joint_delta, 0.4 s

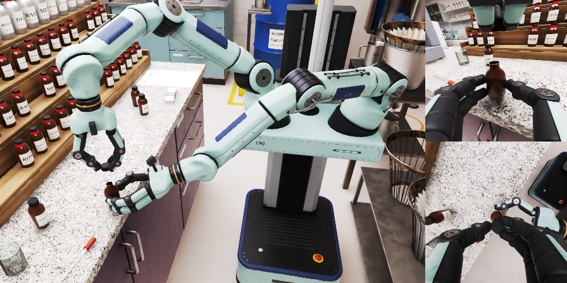R joints 50 32 38 70 -67 95 -158, 571 -593 161, 0 0 -100, -45 89 0, 15, tips 0 -20 176, 15 18 178, -15 17 178. L joints -49 89 2 57 143 28 -89, 575 -579 43, 37 -89 -26, -92 -38 0, 37, tips 0 30 177, 15 -29 178, -15 -29 178. Torso joints 502. Camera 1229 -157 722, -81 -16 -56, -18 98 -1

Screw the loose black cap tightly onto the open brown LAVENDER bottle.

R480514496483489507483485t500508497i500493498m500494498 L500501500499500500500483t500491497i500506499m500506499
